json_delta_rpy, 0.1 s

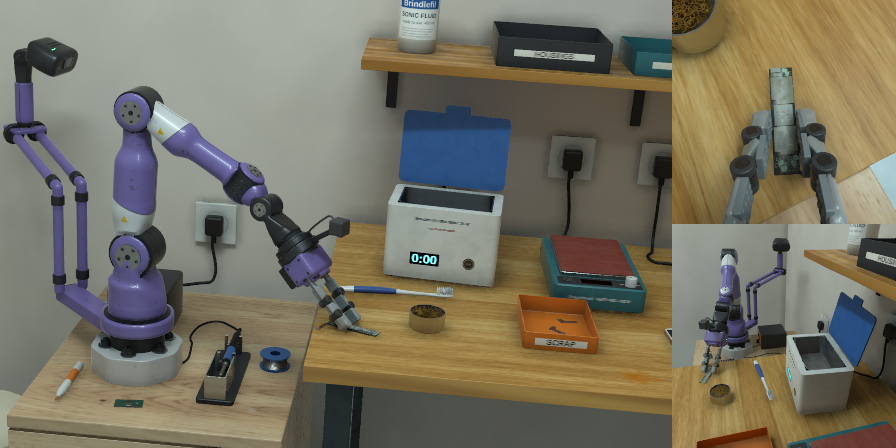R 173 -320 766, 26 -67 -70, -93 -36 0, 18. Camera -882 -1483 1432, 63 71 -31, 76 -64 6

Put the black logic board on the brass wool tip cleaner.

{"arm": {"grip": 0.00}}
